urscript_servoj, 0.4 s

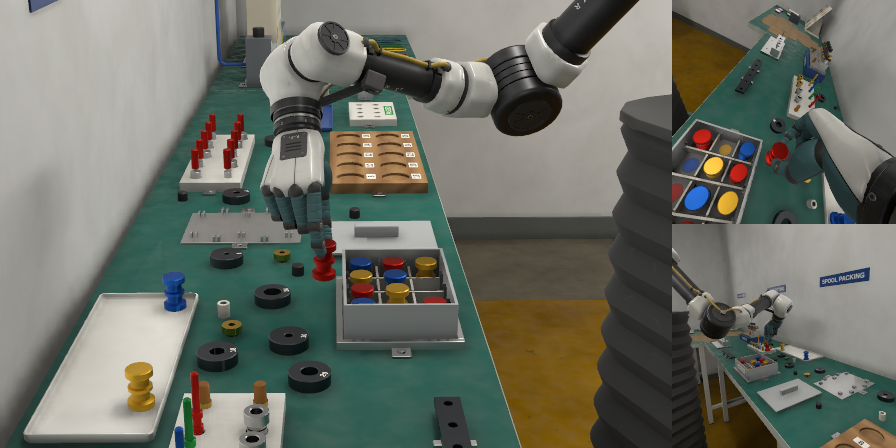R joints 14 35 97 73 -92 -43, 427 -301 126, -16 13 -98, 53 85 2, 14, tips 15 26 124, 15 67 125, 6 45 63, -10 43 56, -22 42 51. Torso joints 434. Base. Camera 828 706 551, -36 -87 -35, -92 39 0
servoj([0.2433, 0.6175, 1.6854, 1.2742, -1.6003, -0.7560])
rq_move(217)
set_thumb([0.015, 0.026, 0.124])
set_index([0.015, 0.067, 0.125])
set_middle([0.006, 0.045, 0.063])
set_ring([-0.010, 0.043, 0.056])
set_little([-0.022, 0.042, 0.051])
set_torso([0.434])
set_base([0.000, 0.000, 0.0000])

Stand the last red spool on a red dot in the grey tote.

servoj([0.0808, 0.7900, 1.8386, 1.5136, -1.6784, -0.9499])
rq_move(255)
set_thumb([0.015, 0.036, 0.122])
set_index([0.016, 0.057, 0.123])
set_middle([0.006, 0.044, 0.063])
set_little([-0.021, 0.041, 0.052])
set_base([0.000, 0.000, -0.0001])
